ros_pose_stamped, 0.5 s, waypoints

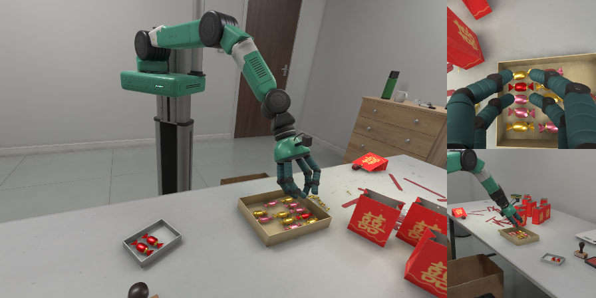R 369 710 84, 35 50 -79, 69 -71 -14, 20, tips 18 -18 147, 18 18 147, -18 18 147, -18 -18 147. Camera 907 662 393, -87 -31 -39, -36 93 8
pose: {position: {x: 0.3688, y: 0.7096, z: 0.0841}, orientation: {x: -0.886, y: -0.335, z: -0.267, w: 0.179}}
gripper: {position: 0.0198}
thumb: {thumb_x: 0.0184, thumb_y: -0.0179, thumb_z: 0.1465}
index: {index_x: 0.0184, index_y: 0.0179, index_z: 0.1466}
middle: {middle_x: -0.0184, middle_y: 0.0179, middle_z: 0.1467}
ring: {ring_x: -0.0184, ring_y: -0.0180, ring_z: 0.1465}

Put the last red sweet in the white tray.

pose: {position: {x: 0.3777, y: 0.7291, z: 0.0584}, orientation: {x: -0.884, y: -0.338, z: -0.270, w: 0.174}}
gripper: {position: 0.0200}
thumb: {thumb_x: 0.0184, thumb_y: -0.0174, thumb_z: 0.1471}
index: {index_x: 0.0184, index_y: 0.0180, index_z: 0.1466}
middle: {middle_x: -0.0184, middle_y: 0.0182, middle_z: 0.1468}
ring: {ring_x: -0.0184, ring_y: -0.0182, ring_z: 0.1466}
